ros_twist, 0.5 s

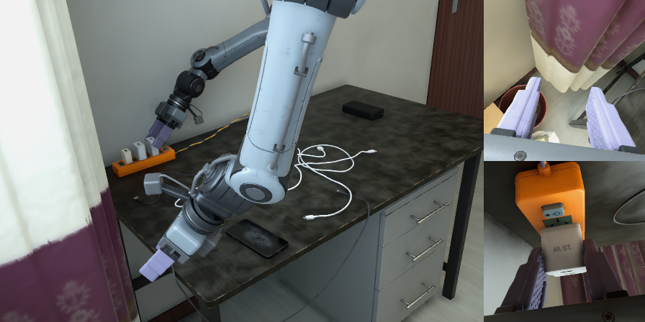R 601 -193 818, 48 52 -71, -73 68 0, 41. L 315 442 906, 67 -4 -74, -6 -100 0, 50. Base. Camera 19 992 1380, 23 -86 -45, -97 -22 -7

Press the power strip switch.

right_twist: {linear: {x: 0.000, y: 0.000, z: 0.000}, angular: {x: 0.00, y: 0.00, z: 0.00}}
right_gripper: {position: 0.060}
left_twist: {linear: {x: 0.000, y: 0.000, z: 0.000}, angular: {x: 0.00, y: 0.00, z: 0.00}}
left_gripper: {position: 0.050}
cmd_vel: {linear: {x: 0.000, y: 0.000}, angular: {z: 0.000}}
